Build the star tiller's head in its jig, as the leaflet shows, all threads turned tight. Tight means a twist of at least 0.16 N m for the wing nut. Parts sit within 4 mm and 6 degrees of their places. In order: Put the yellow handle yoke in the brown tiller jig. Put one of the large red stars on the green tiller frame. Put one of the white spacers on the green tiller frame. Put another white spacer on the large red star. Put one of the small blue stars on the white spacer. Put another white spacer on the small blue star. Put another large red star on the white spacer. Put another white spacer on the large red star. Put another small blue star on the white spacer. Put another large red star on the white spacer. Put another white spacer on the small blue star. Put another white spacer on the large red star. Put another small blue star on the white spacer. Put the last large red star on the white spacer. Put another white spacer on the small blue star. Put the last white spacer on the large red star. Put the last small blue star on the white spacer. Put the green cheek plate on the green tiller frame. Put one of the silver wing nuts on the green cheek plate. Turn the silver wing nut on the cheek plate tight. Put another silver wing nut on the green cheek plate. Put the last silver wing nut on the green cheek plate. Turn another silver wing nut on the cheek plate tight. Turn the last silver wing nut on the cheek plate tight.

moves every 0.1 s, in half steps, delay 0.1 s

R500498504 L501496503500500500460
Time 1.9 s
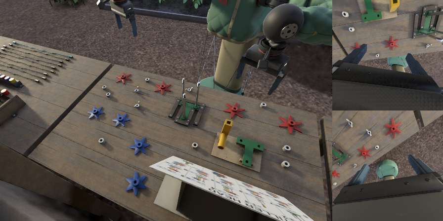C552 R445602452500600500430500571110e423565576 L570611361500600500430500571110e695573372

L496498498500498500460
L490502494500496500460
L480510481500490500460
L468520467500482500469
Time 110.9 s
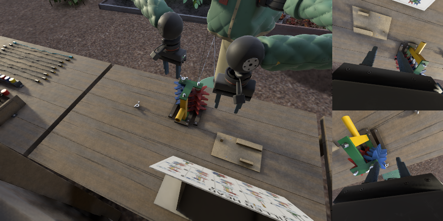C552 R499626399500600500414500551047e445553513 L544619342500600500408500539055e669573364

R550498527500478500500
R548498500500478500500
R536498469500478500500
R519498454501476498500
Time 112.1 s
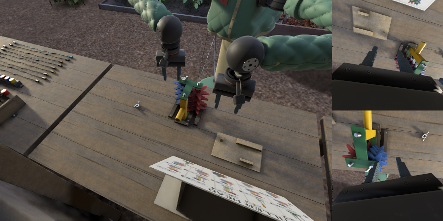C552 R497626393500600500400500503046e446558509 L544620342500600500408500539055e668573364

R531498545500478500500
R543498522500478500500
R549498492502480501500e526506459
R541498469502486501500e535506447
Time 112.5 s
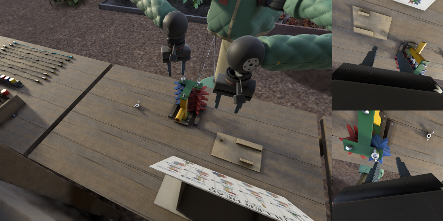C552 R505626397500600500401500487046e446557509 L544619342500600500408500539055e669573364

R522496457
R499496450
R486496451
R499500482
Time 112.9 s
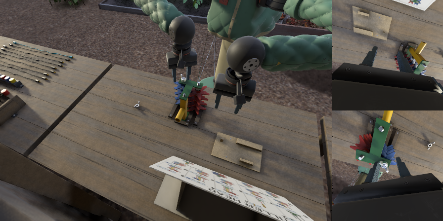C552 R506626387500600501401500485047e452558501 L544620342500600500408500539055e668573364

R520502519
R522504537
R511506537
R504508523
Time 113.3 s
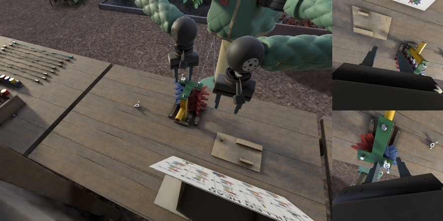C552 R509628392500600500401500485046e450559503 L544619342500600500408500539055e668573364

R501508509
R501504503
hold
hold
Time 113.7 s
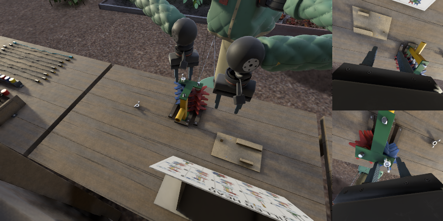C552 R509629392500600500401500485046e450559504 L544620342500600500408500539055e668573364

hold
hold
R501498503498500499460
R501500503500500500460
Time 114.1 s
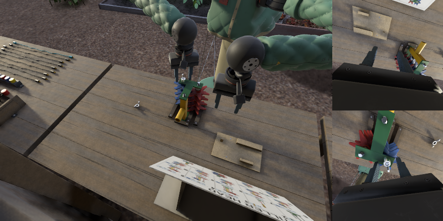C552 R510629393500600500401500485046e449559504 L544620342500600500408500539055e668573364

R501500503500500500460
R501498503500506500460
R498496504500538500500e509496489
R498496504500570500500
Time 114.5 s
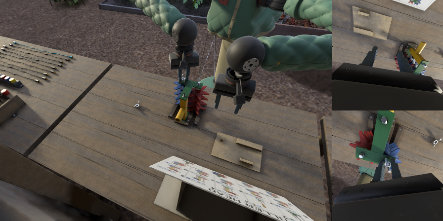C552 R510630392500600500400500496018e450558504 L544620342500600500408500539055e668573364

R498496504500586500500
R499496502500588500500
R501496503500588500500e511490489
R501496503500586500500
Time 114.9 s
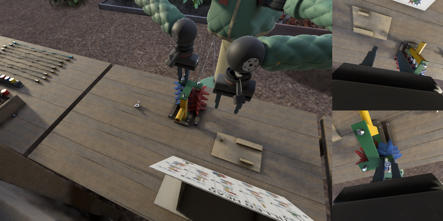C552 R509630393500600500418500557018e451555504 L544620342500600500408500539055e668573364

R501496503499590502500
R501496503500586500500e513488488
R501496503498574499500
R501496503498560499500
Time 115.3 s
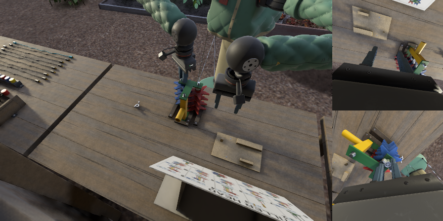C552 R509630393500600500466500594019e453550504 L544620342500600500408500539055e668573364

R501496503500536500500
R502496501
hold
hold
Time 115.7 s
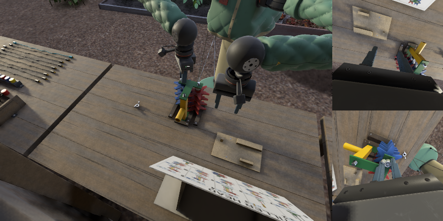C552 R509630393500600501481499598019e453549504 L544620342500600500408500539055e668573364

R502494501498500499528
R502494501496500498500
hold
R498494504 L500496504500500500491
R498486504 L497496514500502500500
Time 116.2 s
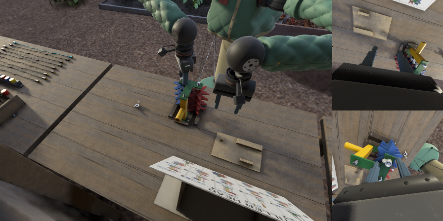C552 R510629392500600499481501598047e453549504 L544620342500600500408500539055e668573364

R494480504 L493496527500504500500
R481484505500494500500 L486498550500508500500e482496497
R464496505500486500500 L478500571500512500500
R443514503500480500500 L472500590500516500500
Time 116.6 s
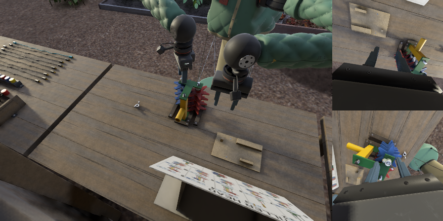C552 R507627393500600499478501598047e451549506 L542620349500600500410500543046e666572364

R428532501500474500500 L467502601500518500500
R418542501499470502500 L468502604500518500500e457502493
R410546502499468502500 L469502606500520500500e455494494
R415546502500468500500 L469504606500520500500
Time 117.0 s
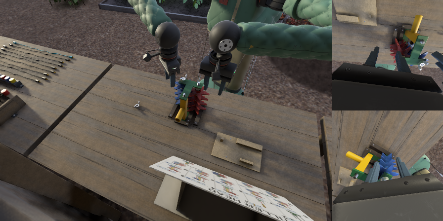C552 R490635392500600499458501591047e445557511 L534621371500600500416500555046e659571363

R415550502500468500500e485552505 L470510605500520500500
R416552500497466501500e488548504 L469520602502520501500
R418556501497466501500 L471534598502520501500
R420556504499468502500 L474550591500520500500
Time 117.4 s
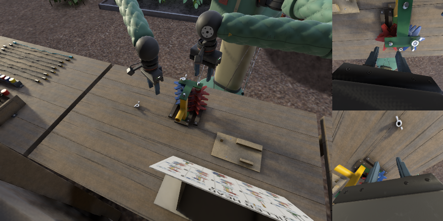C552 R471646392501600499437501578047e441566514 L528625393500600500426500567046e648572362

R426554502500470500500 L475564583500522500500
R437548500500476500500 L479574572502520501500e447532498
R450544501499480502500 L485578559502518501500
R460540503499484502500 L487572549500516500500
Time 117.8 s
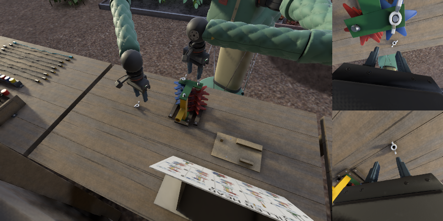C552 R456659392501600499422501563047e439575515 L522640410500600500437500578046e637578361

R471536503499488502500 L490564539500512500500
R486536503 L492558531500510500500
R495534502500498500500e509530482 L495556524500506500500
R499524502e509522482 L497554514e480528501
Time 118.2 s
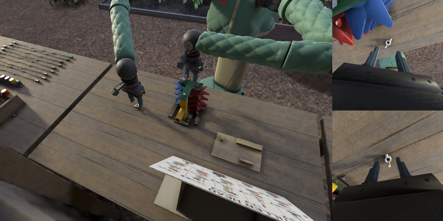C552 R451668392500600499418501557047e439580515 L520655417500600500444500583046e631586361

R501514503 L500552504500502500500
L499548502
L501546503
L499530502
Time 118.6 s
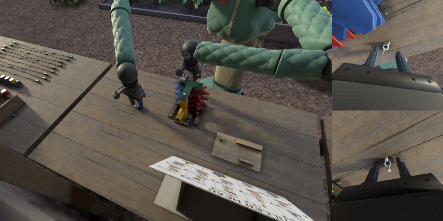C552 R451671392500600499418501557047e440581514 L520667418501600500445500584046e630591361

L501518503
hold
hold
L499496502
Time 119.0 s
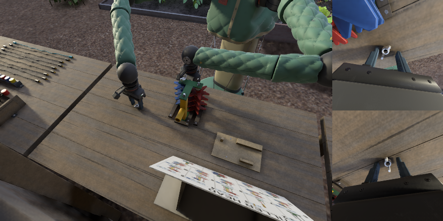C552 R451671392500600499418501557047e440580514 L520671418500600500445500584046e630592361

hold
L499498502500500500460
L497500503500500500460
L495502502499500502460
L496500500499500502478
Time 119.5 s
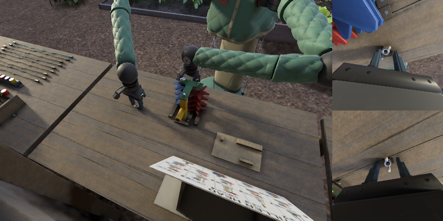C552 R451671392500600499418501557047e440581514 L519671418500600500445500584018e630593361

hold
hold
L499498502
L499488502
L501472503500498500500
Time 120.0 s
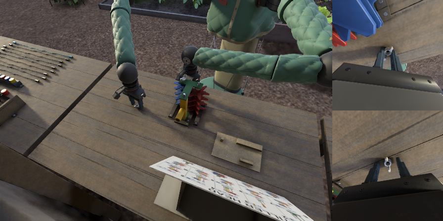C552 R451671392500600499418501557047e440581514 L519671418500600500445500584018e630592361

L501446503500492500500e493476501
R501496503 L500422504498486499500e494462500
Re508516486 L499400502498480499500e498458499
L502396494501476498500e506458500
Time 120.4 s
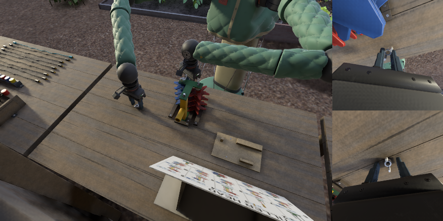C552 R451671391500600499418501557047e440581514 L519658418500600499439500579018e630584361

L505392476501472498500
L509402456500470500500
L513408436500468500500
L517424427500470500500
